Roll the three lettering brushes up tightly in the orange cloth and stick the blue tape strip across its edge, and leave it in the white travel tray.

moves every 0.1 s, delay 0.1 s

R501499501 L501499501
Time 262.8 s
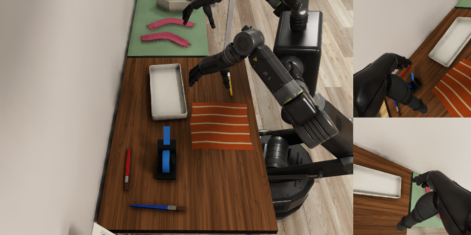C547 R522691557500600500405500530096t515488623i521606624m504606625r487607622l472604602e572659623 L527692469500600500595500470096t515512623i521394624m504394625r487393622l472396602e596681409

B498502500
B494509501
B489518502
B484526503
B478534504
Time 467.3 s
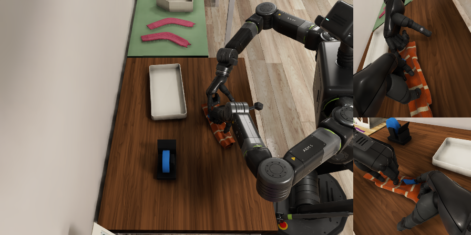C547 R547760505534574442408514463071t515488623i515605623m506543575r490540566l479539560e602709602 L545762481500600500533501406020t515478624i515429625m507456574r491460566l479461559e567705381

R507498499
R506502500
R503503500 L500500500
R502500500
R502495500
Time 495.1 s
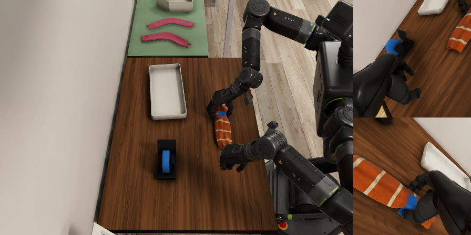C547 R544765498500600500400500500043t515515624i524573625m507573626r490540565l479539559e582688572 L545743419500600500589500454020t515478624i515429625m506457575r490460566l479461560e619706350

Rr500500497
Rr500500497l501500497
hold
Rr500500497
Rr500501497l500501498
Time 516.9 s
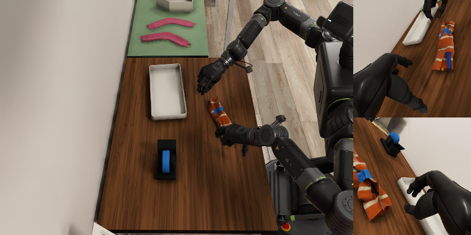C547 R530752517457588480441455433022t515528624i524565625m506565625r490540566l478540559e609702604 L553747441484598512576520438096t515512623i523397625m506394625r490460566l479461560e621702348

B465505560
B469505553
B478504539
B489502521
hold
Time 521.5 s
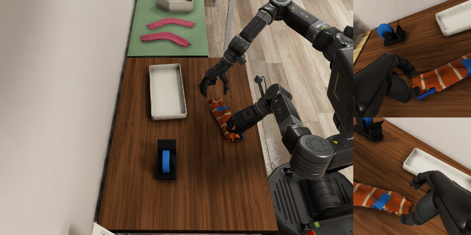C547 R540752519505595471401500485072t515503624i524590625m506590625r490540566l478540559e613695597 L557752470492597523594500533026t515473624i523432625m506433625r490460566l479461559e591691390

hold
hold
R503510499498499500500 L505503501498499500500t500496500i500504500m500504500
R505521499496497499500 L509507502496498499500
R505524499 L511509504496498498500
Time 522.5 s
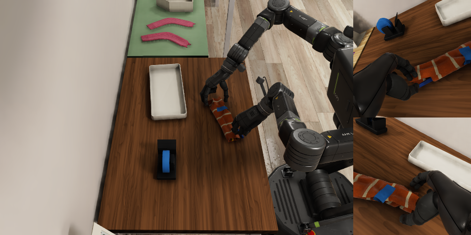C547 R541765518506594466402500482070t515504624i524589625m506589625r490540566l478540559e613701598 L563758472494599513593500537011t516465623i523438625m506439624r490460565l479461559e588693398

Rt500505500i500495500m500495500 L501507499t499504501
Rt500505500i500495500m500495500 L501507499
Rt500504500i500495500m500495500 L501507500
Rt500504500i500495500m500495500 L501507500
Rt500504500i500495500m500495500 L501504499e500499502
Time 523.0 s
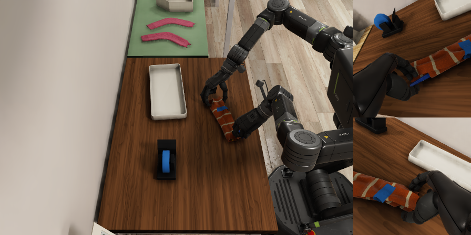C547 R541765518506594466402500482055t515511624i524581625m507583625r490540566l478540559e613701598 L563763473494599513593500537017t515469624i523437626m506437625r490460566l478461559e588696399

Rt500504500i500495500m500495500 Le500497502
Rt500504500i500495500m500495500 L501500499
Rt500504500i500495500m500495500
Rt500504500i500495500 Lm501498501
Rt500504500i500495500m499495500
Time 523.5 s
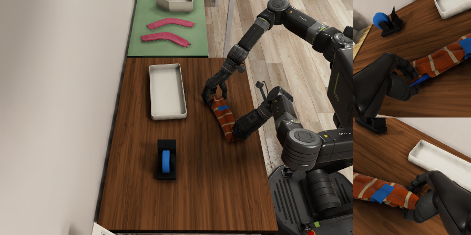C547 R541765518506594466402500482043t515517624i524573625m507576625r490540566l478540559e613701598 L563763472494599513593500537016t515469624i523438625m506438625r490460566l478461559e588695399

Rt500504500i500495500m499496500
Rt500504500i500495500m500496500 Li501499500m500497501
Rt500504500i500495500m500496500
Rt500504500i500495500m500496500
Rt500504500i500495500m500496500 Li500499500
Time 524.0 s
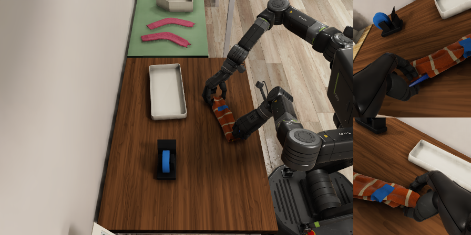C547 R541765518506594466402500482030t515523624i524565625m507571625r490540566l478540559e613701598 L563763472494599513593500537017t515469624i524437625m507437625r490460566l478461559e588695399

Rt500505500i500495500m500496500 Lm500498501
Rt500505500i500495500m500496501 Lm500498502
Rt500505500i500495500m500496501
Rt500505500i500495500m500496500
R501500499t500505500i500495500m500495500
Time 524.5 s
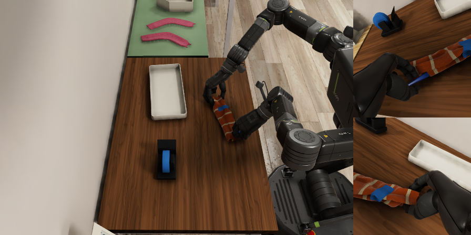C547 R541765518506594466402500482017t515529624i524558626m507566626r490540566l478540559e613701598 L563763473494599513593500537017t515469624i524437625m506437626r490460566l478461559e588695399

Rt500505500i500494500m500494500
Rt500505500i500494500 Li500501500m500498500
Rt500505500i500494499m500495500
Rt500505500i500494499m500495500
Rt500505500m500495500
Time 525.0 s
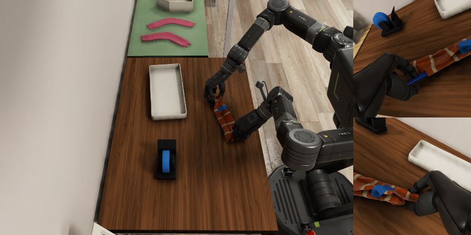C547 R541765518506594466402500482003t515536625i524550625m507559625r490540566l478540559e613701598 L563764472494599513593500537017t515469624i524437625m506436626r490460566l478461559e588695399

Rt500506500m500495500 Lm499500500
Rt500507500m500495500
Rt500508499m499495500 L501500498i499500500
Rt500508499m499494500
Rt500503499m499494500 L501499499m501500500
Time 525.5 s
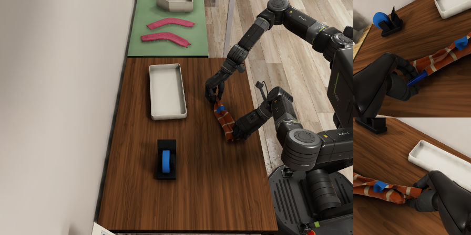C547 R541764518506594466402500482000t515539626i525550626m507553626r490540566l478540559e613701598 L563764472494599513593500537017t515469624i524437625m506436626r490460566l478461559e588695399

Rt501509497i498497499m500496498
Rt502521493i496491496m499490495r500500498l501500499
Rt503531488i495487494m499487492r500500497l501500497 Lm500501500
Rt504534486i495485493m498485492 Lt500498500i500503500m500503500
Rr500500497 Lt500496500i501505500m500505500
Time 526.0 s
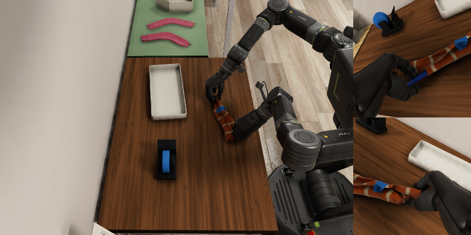C547 R541764518506594466402500482000t514541626i525550625m503550625r490540564l479540557e613701598 L563764472494599513593500537017t515469624i523437625m506437625r490460566l478461559e588695399

Rr500500497l501501498 L500499499m500506500
Rl501501498 Lt500496500i500506500m500506500
Rr500500497l500500498 L499498498t500496500i500501500m500506500
Ri497482492r500500497l500500498 Lt500501500m500506500
Rl500500498 Lt501495498i499505498m500504498
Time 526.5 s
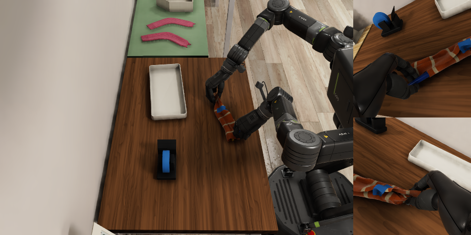C547 R541765519506594466402500482000t516542626i522553626m508550626r490540560l479540554e613701598 L563763472494599513593500537008t515466625i524441626m507444626r490460566l478461559e588695399

Rr500501497l500501498 L500499499t502484495i498511497m499508495r500500498l501500498
Rl500501498 Lt503475490i497515495m499512492r500500497
Lt503473489i497514495m499513493l501500497
Rr500501499l500501499 Lr500500497
Lm498511494r500500497l501500498
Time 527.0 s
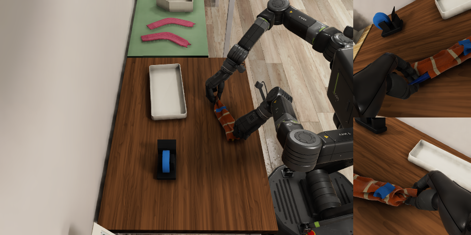C547 R541765519506594467402500482000t517541626i524552626m508550626r490541557l478541551e613701598 L562763472494599513593500537004t515465624i523445625m508446625r490460563l479461557e588695398

Rr499501499 Li498512495l501500498
Rr499501499 Lm497512494r500500497l500500498
R500500500 L502499498
R499499503r500501499 L503499495r500499497l500500498
R498499505 L503499493
